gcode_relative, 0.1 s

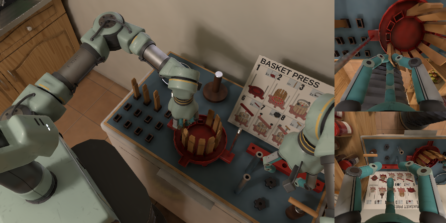R 488 -286 363, 0 0 -100, 23 97 0, 44, tips 0 -30 146, 26 15 146, -26 15 147. L 452 47 174, 1 -1 -100, 72 -69 1, 5, tips 0 13 148, 7 -5 147, -8 -5 147. Base. Camera 141 -289 990, 31 42 -85, 78 -63 -3

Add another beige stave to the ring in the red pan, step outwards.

T2 G91 G1 X0.0 Y0.0 Z0.0 A0.0 B0.0 C0.0 S0.0
